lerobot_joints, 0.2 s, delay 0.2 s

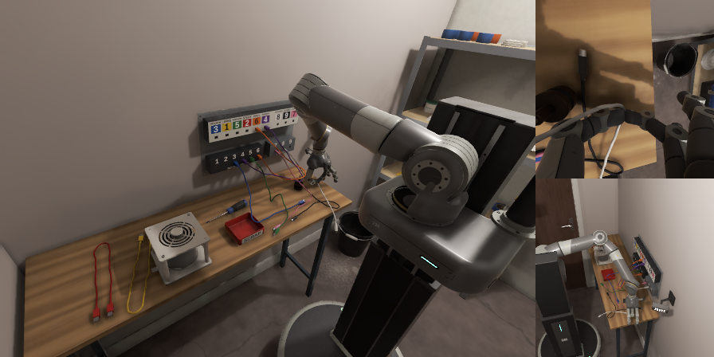R joints 81 79 -49 86 -102 -52 -127, -221 -542 849, -15 2 -99, -97 17 15, 0, tips 0 -12 160, 30 94 176, 0 7 162, -30 94 176. Torso joints 920. Base. Camera 655 163 1562, -52 -66 -55, -81 58 7
{"j1.pos": 80.6, "j2.pos": 78.5, "j3.pos": -49.3, "j4.pos": 85.7, "j5.pos": -101.7, "j6.pos": -51.6, "j7.pos": -127.4, "grip.pos": 0, "thumb_x.pos": 0.0, "thumb_y.pos": -11.5, "thumb_z.pos": 159.7, "index_x.pos": 30.3, "index_y.pos": 94.0, "index_z.pos": 176.0, "middle_x.pos": 0.0, "middle_y.pos": 7.1, "middle_z.pos": 162.3, "ring_x.pos": -30.3, "ring_y.pos": 94.2, "ring_z.pos": 175.9, "t1.pos": 919.6, "forward.pos": 0.0, "left.pos": 0.0, "turn_left.pos": 0.0}

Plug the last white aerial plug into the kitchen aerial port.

{"j1.pos": 81.4, "j2.pos": 79.7, "j3.pos": -49.8, "j4.pos": 82.9, "j5.pos": -102.5, "j6.pos": -53.0, "j7.pos": -124.2, "grip.pos": 0, "thumb_x.pos": 0.0, "thumb_y.pos": 10.2, "thumb_z.pos": 142.6, "index_x.pos": 30.3, "index_y.pos": 94.1, "index_z.pos": 175.9, "middle_x.pos": 0.0, "middle_y.pos": -26.5, "middle_z.pos": 134.1, "ring_x.pos": -30.3, "ring_y.pos": 95.0, "ring_z.pos": 175.6, "t1.pos": 919.6, "forward.pos": 0.0, "left.pos": 0.0, "turn_left.pos": 0.0}
